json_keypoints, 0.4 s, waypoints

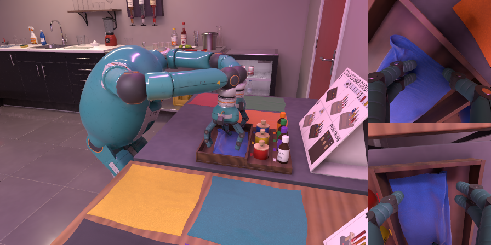R 527 -299 59, -4 0 -100, -100 0 4, 80, tips 0 -49 145, 12 48 147, -12 47 147. L 536 -90 25, 0 -1 -100, 75 67 -1, 40, tips 0 29 145, 12 -28 146, -12 -28 146. Base. Camera 665 -1117 485, -30 87 -38, 95 32 -2
{"right": {"points": [531.1, -298.8, 179.3, 576.8, -299.3, 57.6, 476.9, -299.0, 61.2], "thumb": [0.0, -49.4, 145.4], "index": [11.5, 47.9, 146.6], "middle": [-11.5, 47.4, 146.7]}, "left": {"points": [536.4, -88.8, 145.1, 558.2, -70.6, 24.8, 513.7, -110.3, 25.5], "thumb": [0.0, 28.8, 145.3], "index": [11.5, -27.7, 146.3], "middle": [-11.5, -28.1, 146.5]}, "base": [0.0, 0.0, 0.000]}

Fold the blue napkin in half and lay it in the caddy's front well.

{"right": {"points": [531.3, -298.8, 179.2, 576.9, -299.3, 57.5, 477.1, -299.0, 61.1], "thumb": [0.0, -49.0, 145.4], "index": [11.5, 48.4, 146.1], "middle": [-11.5, 47.8, 146.7]}, "left": {"points": [532.6, -88.2, 143.2, 561.6, -68.3, 22.8, 501.8, -110.5, 23.6], "thumb": [0.0, 36.0, 145.3], "index": [11.5, -36.4, 146.6], "middle": [-11.5, -31.9, 146.5]}, "base": [0.1, 0.0, 0.000]}
